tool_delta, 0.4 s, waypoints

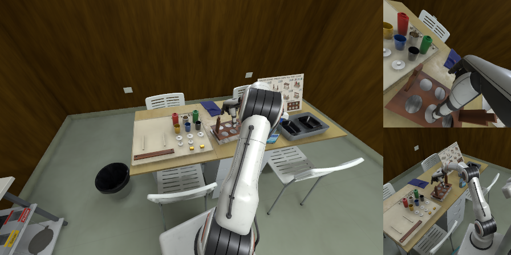R 251 677 800, 1 100 -2, -38 2 92, 93, tips 21 -12 176, 21 142 178, 9 62 106, -14 57 94, -31 55 85. Base. Head -24 43. Camera 794, 0 69 72, 100 0 0

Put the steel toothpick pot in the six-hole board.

R554546471497500489475t500521501i500487500m500500501r500501499l501500500 B500500500 E500500
